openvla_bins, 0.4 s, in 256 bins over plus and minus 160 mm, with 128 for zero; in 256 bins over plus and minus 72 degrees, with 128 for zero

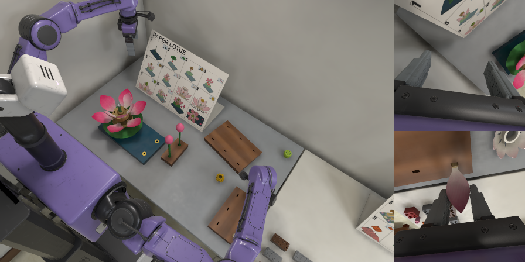R 249 290 1035, 18 66 73, 60 -66 45, 37. L -276 -375 1181, -7 53 85, 0 85 -53, 94. Base. Camera 1085, 7 -52 -85

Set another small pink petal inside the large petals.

103 85 98 129 120 114 99 128 128 128 128 128 128 255 128 128 128
